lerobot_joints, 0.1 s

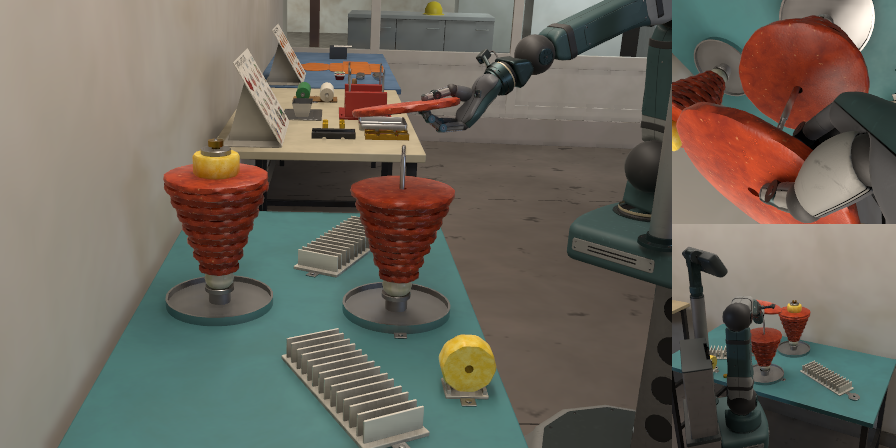R joints -70 -7 118 9 -172, 269 518 414, 42 90 12, -7 16 -99, 8, tips 14 35 124, 20 58 125, 3 58 124. Torso joints 474. Base. Camera -696 1649 665, 69 -65 -31, -68 -73 2
{"j1.pos": -70.0, "j2.pos": -7.0, "j3.pos": 118.2, "j4.pos": 8.8, "j5.pos": -171.6, "grip.pos": 8, "thumb_x.pos": 14.3, "thumb_y.pos": 35.5, "thumb_z.pos": 123.9, "index_x.pos": 19.8, "index_y.pos": 58.4, "index_z.pos": 124.7, "middle_x.pos": 3.0, "middle_y.pos": 57.7, "middle_z.pos": 124.3, "t1.pos": 473.9, "forward.pos": 0.0, "left.pos": 0.0, "turn_left.pos": 0.0}

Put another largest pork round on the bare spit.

{"j1.pos": -69.9, "j2.pos": -6.5, "j3.pos": 119.9, "j4.pos": 6.2, "j5.pos": -171.7, "grip.pos": 0, "thumb_x.pos": 14.2, "thumb_y.pos": 63.6, "thumb_z.pos": 110.9, "index_x.pos": 19.8, "index_y.pos": 39.7, "index_z.pos": 116.8, "middle_x.pos": 4.3, "middle_y.pos": 46.0, "middle_z.pos": 118.6, "t1.pos": 474.0, "forward.pos": 0.0, "left.pos": 0.0, "turn_left.pos": 0.0}
